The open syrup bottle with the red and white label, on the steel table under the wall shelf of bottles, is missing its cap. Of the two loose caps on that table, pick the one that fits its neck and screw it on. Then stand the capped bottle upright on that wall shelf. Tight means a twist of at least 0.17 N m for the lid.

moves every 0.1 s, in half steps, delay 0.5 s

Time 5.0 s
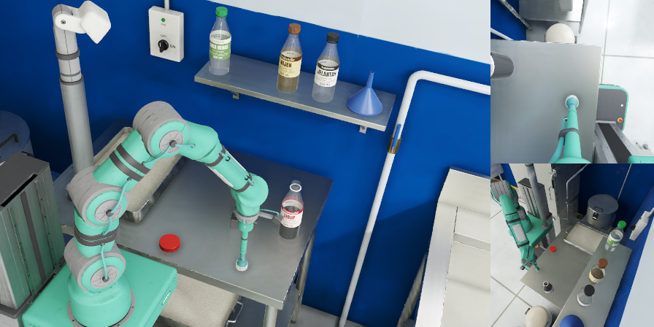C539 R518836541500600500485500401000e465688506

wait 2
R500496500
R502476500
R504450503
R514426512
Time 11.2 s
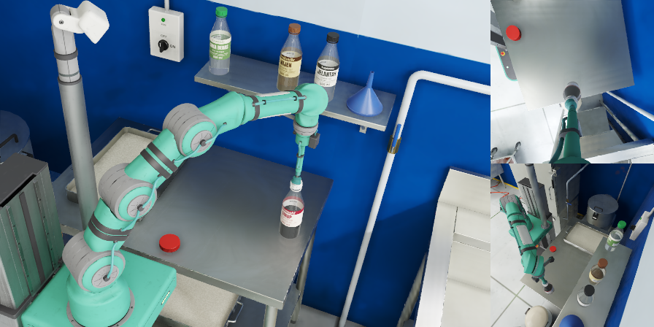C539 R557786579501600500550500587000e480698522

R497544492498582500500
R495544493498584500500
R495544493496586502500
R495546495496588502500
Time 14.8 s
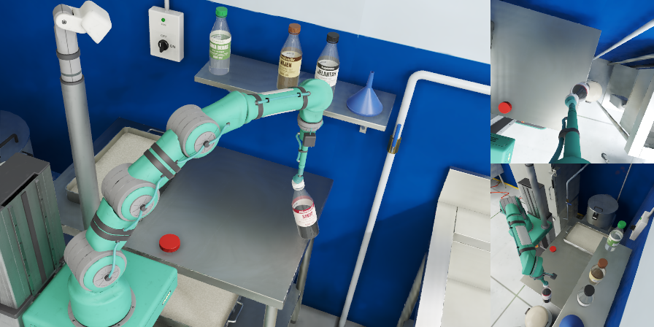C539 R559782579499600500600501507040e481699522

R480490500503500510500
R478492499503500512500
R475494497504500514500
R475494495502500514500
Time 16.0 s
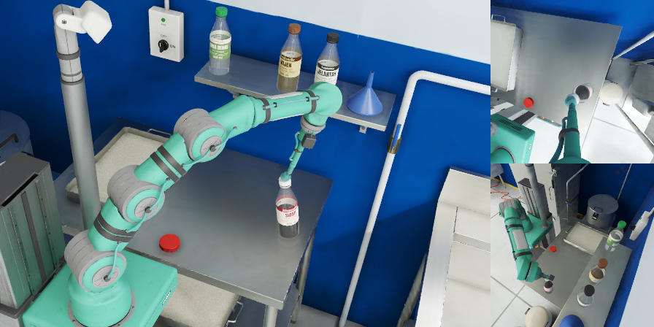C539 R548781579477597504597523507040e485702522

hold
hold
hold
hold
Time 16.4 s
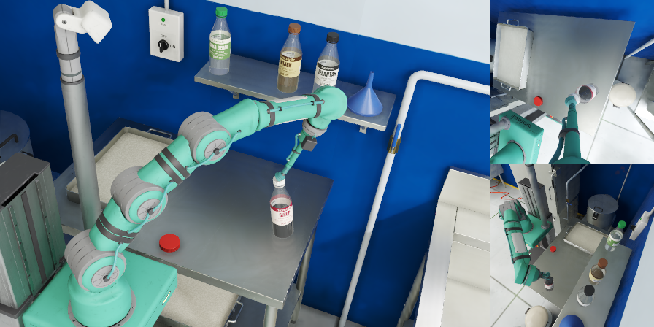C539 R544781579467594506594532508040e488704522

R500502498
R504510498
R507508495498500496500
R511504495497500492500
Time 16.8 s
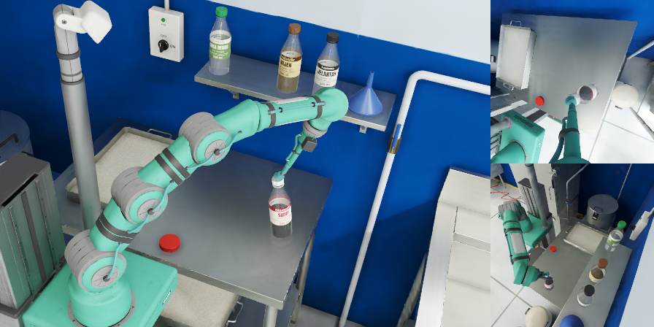C539 R543781578466594506594534508040e488704521

R519506492499500488500
R525508491498500484500
R525512491498500482500
R521514491496500480500
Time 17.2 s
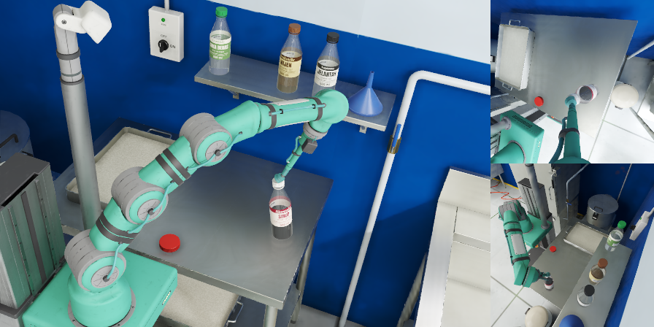C539 R544782578466594506594534508040e489704522

R515516492495500478500
R509516495495500476500
R505512495495500474500
R504508498495500474500
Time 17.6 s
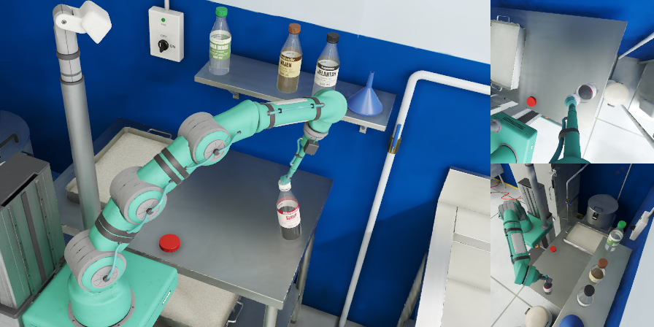C539 R549784577474597505596525507040e488704521

R500504498496500482500
hold
hold
hold
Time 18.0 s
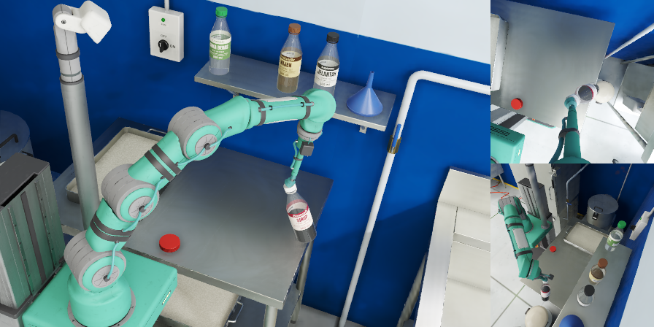C539 R552787576490599502599510507040e482699520

R496488499500500504500
R490478499501500508500
R486470502503500510500
R480466502503500512500
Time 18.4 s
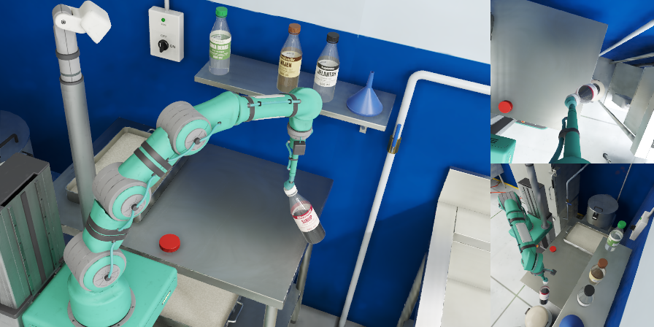C539 R552788576500600500600500507040e476695519

R472470503504500514500
R465484506502500518500
R463490507504500518500
R462494505504500518500
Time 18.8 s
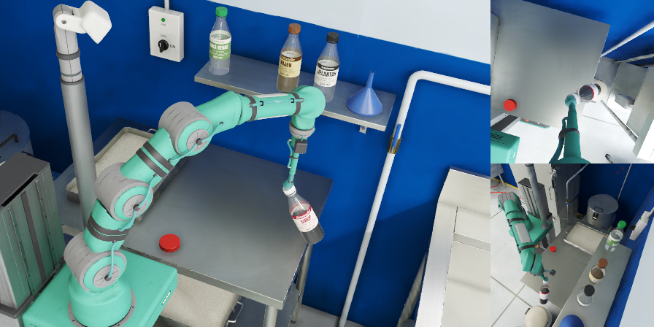C539 R551786576495600500600505507040e477696519

R460492503504500520500
R460492505504500520500
R462492505504500518500
R460494505504500518500
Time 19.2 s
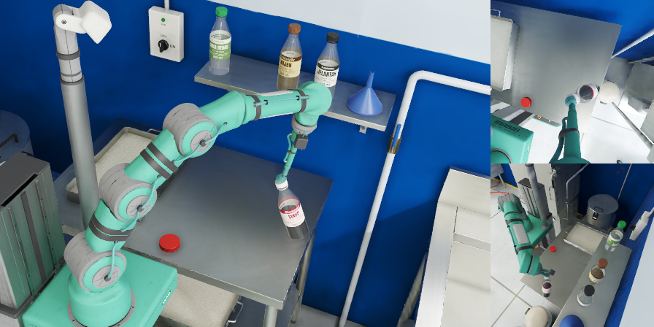C539 R544782578482598503598518507040e480697520

R460494505502500520500
R464494504502500518500
R472494503504500514500
R480494500503500510500
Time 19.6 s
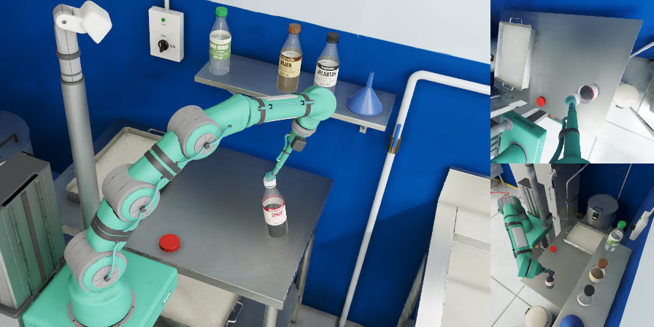C539 R536781579467594506594533508040e482698520

R488494499
hold
hold
hold
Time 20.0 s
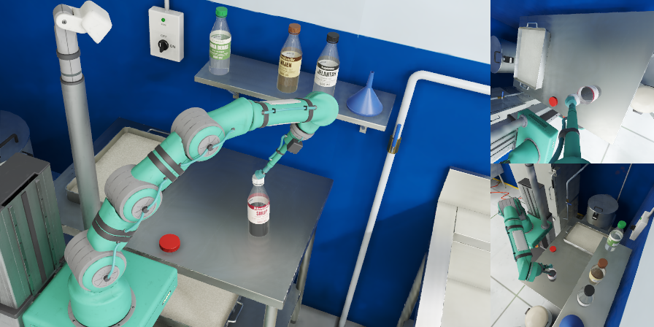C539 R528781580454588508588546509040e484700520

hold
hold
hold
hold
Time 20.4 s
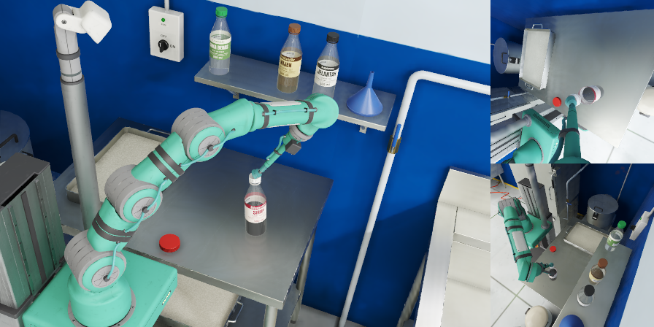C539 R526781580451587509587549509040e484700520

hold
hold
hold
hold
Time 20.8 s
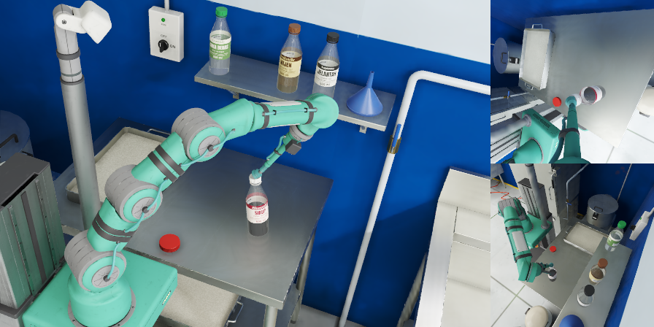C539 R526781580451587509587549509040e484700520

hold
hold
hold
R498500498
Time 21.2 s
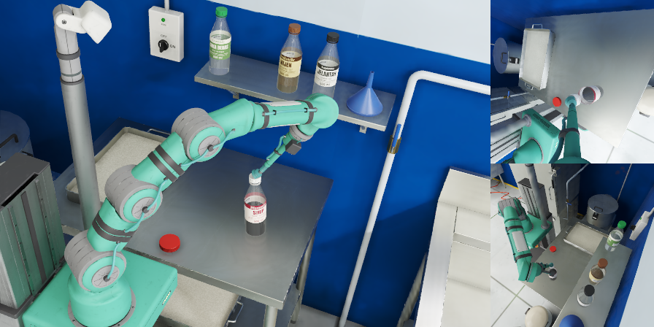C539 R526781580451587509587549509040e484700520

R498506498
R500506498
R501504496
R505504493
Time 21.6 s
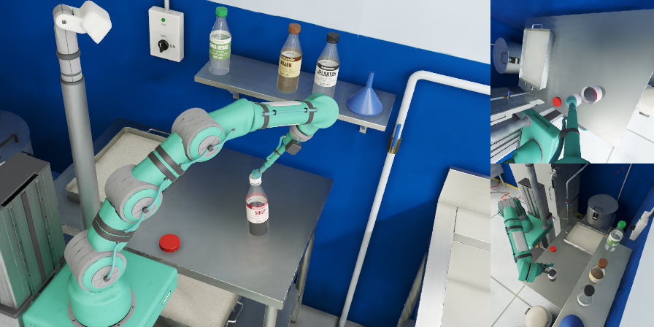C539 R526781580451587509587549509040e484700520

R511504491
R517504488
R519502488
R519502490
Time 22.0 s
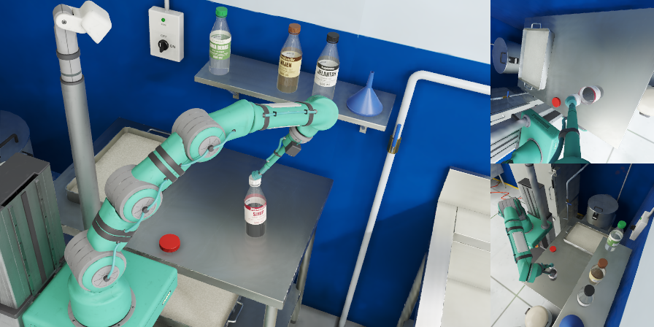C539 R526782580451587509587548509040e484701520

R515502490
R505506493
R498508498
R494512499499500494500
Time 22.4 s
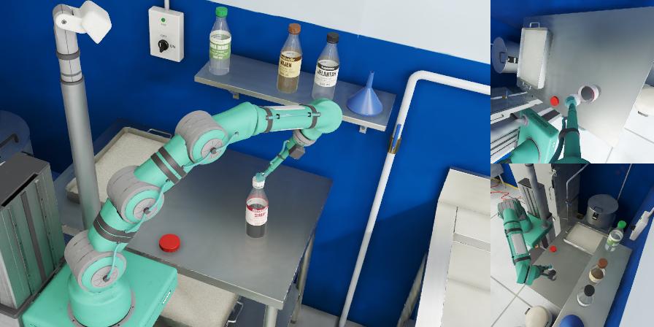C539 R529783578451586509587549509040e486702520

R494516499499500490500
R496516499496500484500
R500514498496500480500
hold
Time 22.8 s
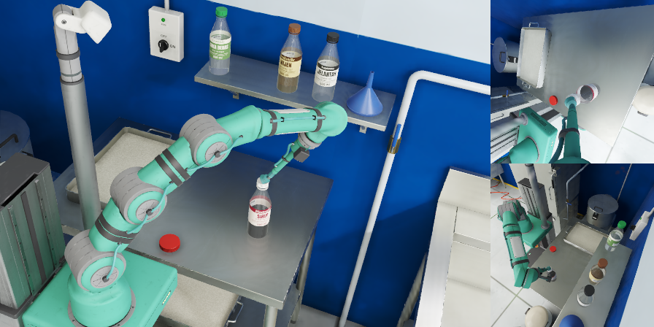C539 R532784577450586509586549509040e489704520

R500510498499500492500
hold
hold
R500512498499500490500
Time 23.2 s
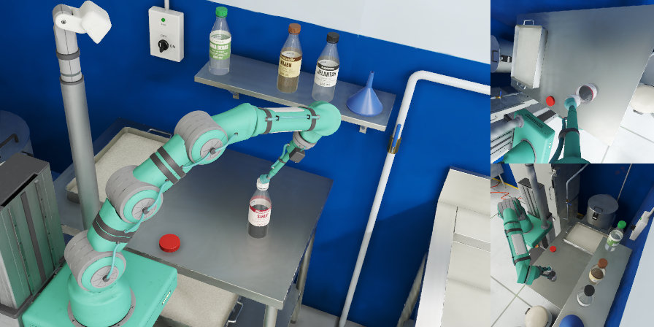C539 R531787577455589508589544508040e486702520

R500516498498500482500
R502518498495500472500
R505518495492498467500
R507518495493498463500
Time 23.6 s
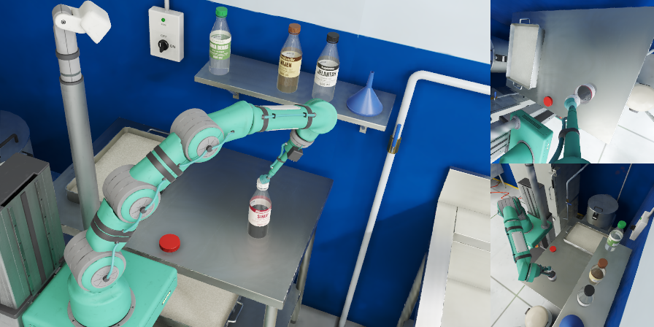C539 R531787577458590507591542508040e484700520

R510518497493500461500
R509516495493500461500
R512516497495498460500
R510514497496498470500
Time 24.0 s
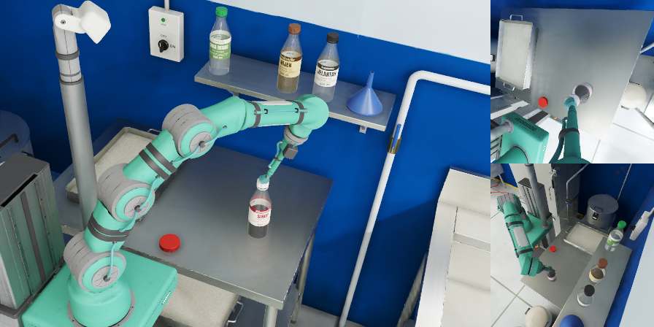C539 R531787577468595505595531507040e480697519

hold
hold
hold
R503522496
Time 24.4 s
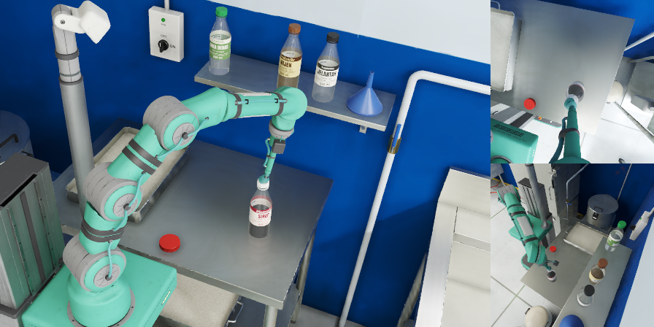C539 R532787577490599501599510506040e470690517

R505528495
R512530497
R518534496
R524536497
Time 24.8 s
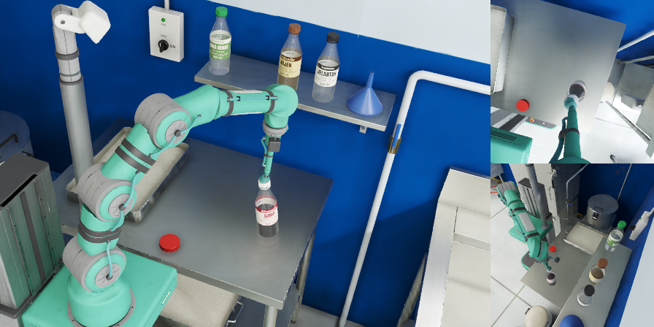C539 R533787578496600501600504507040e465688516

R526536499
R528536499
R530536498
R526536497
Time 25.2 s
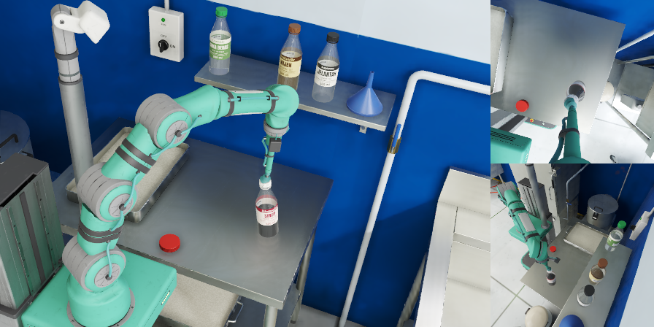C539 R534787578496600501600504507040e466689516

R522536497
R514534496
hold
hold
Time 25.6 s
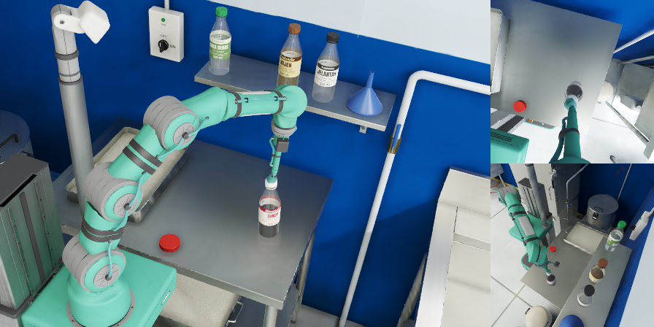C539 R539788578495600501600505506040e470691518

R507538495496500486500
R507542493496500484500
R509544493495500478500
R511544493495500474500
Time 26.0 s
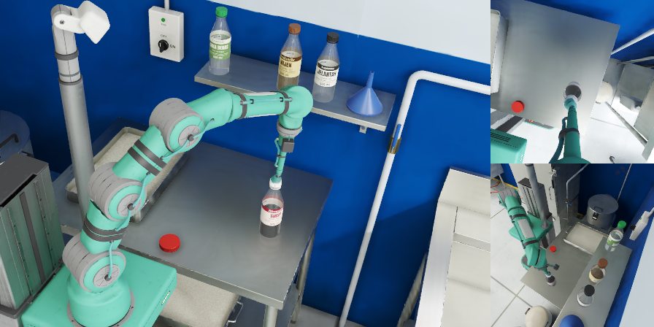C539 R542788579494600501600506507040e473693519

R511544493493500475500
R511542493493500475500
R511542493495500478500
hold
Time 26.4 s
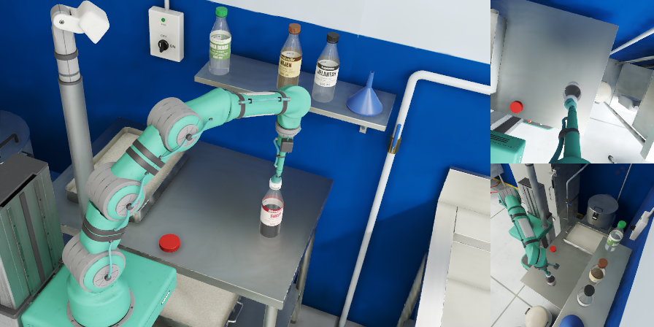C539 R542788579497600501600503507040e472693519

hold
hold
R507536493
R505530493
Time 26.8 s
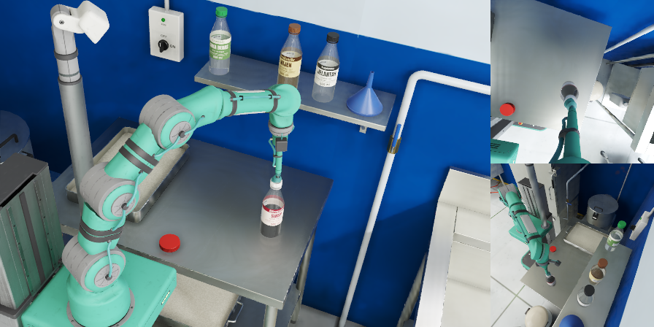C539 R543788578507600499600493507040e468690518

R505526493
R505520491
hold
hold
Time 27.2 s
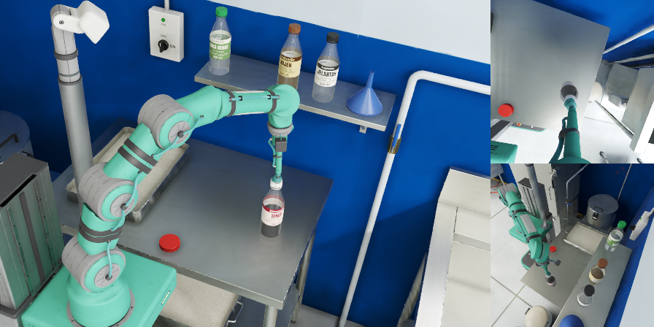C539 R543788579508600499599492507040e467690517

R501522496505500495500
R498524500517500504500
R496526502521500509500
R492526503522500511500
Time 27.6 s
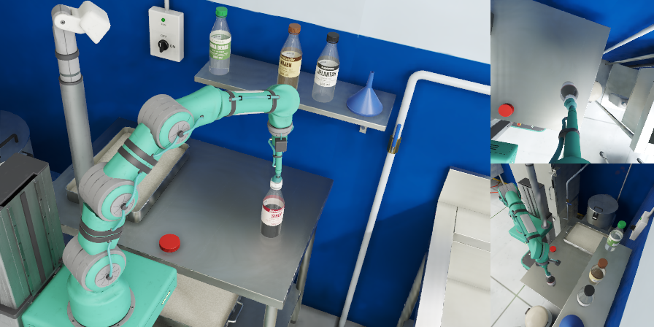C539 R543788578508600499599492507040e467690517

R491526505522498513500
R487524506522498515500
R485524506525498519500
R485522506525498521500
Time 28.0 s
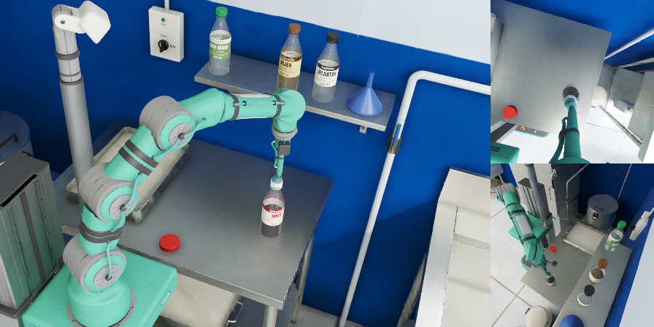C539 R543788579501600509600498506040e468689515

R487520506525498521500
R487520506523498521500
R488520503514498514500
R492522501
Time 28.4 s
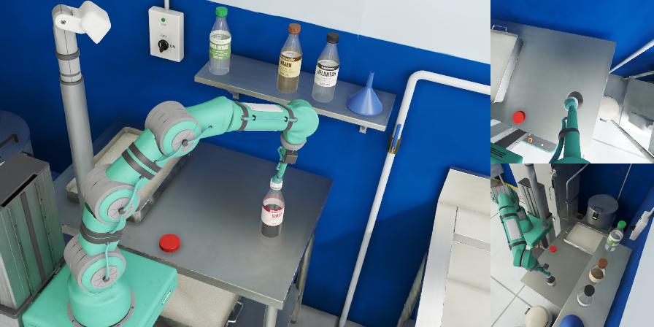C539 R542788581489596526599509508040e471690511

hold
hold
R488522503515500510500
R485522510529500519500
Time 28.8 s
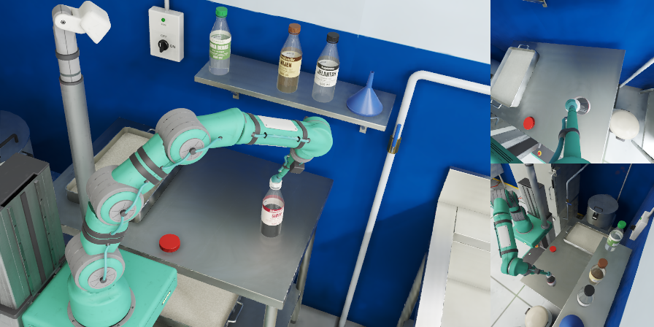C539 R541787582476588542597522511040e477692508

R487518506531500520500
R489516505530500518500
R491518507522500513500
hold
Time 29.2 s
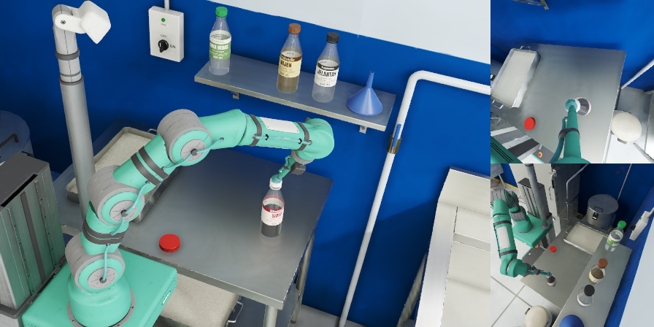C539 R541787582474586544597523512040e478693508

R489520507
hold
hold
R491516505524500511500
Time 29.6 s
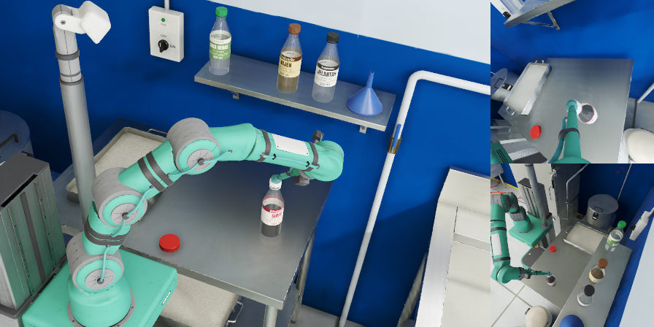C539 R540786583465573559593532517040e483696504

R491512505537500520500
R494510501539500521500
R495508505539500519500
R497510504530500512500
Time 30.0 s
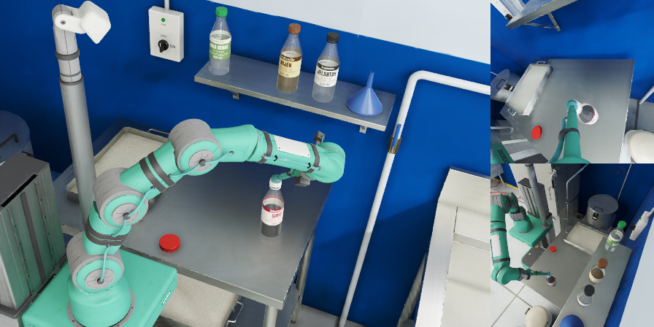C539 R540786583464573559593532517040e484697504

hold
R493514505
hold
hold
